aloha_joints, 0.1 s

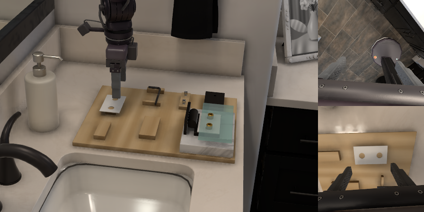R joints -25 102 -5 73 -65 19 115, 353 -649 82, -1 0 -100, -58 -82 0, 86. L joints 7 138 17 128 -71 50 142, 343 295 351, 0 0 -100, 0 -100 0, 110. Torso joints 836. Base. Camera 897 430 697, -46 -74 -49, -86 51 3
[0.122, 2.404, 0.303, 2.240, -1.236, 0.881, 2.481, 1.00, -0.428, 1.786, -0.082, 1.274, -1.127, 0.334, 2.002, 0.78, 0.836, 0.000, 0.000, 0.000]

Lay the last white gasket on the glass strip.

[0.120, 2.405, 0.304, 2.239, -1.235, 0.881, 2.481, 1.00, -0.574, 1.812, 0.016, 1.233, -1.083, 0.368, 2.065, 0.78, 0.836, 0.000, 0.000, 0.000]
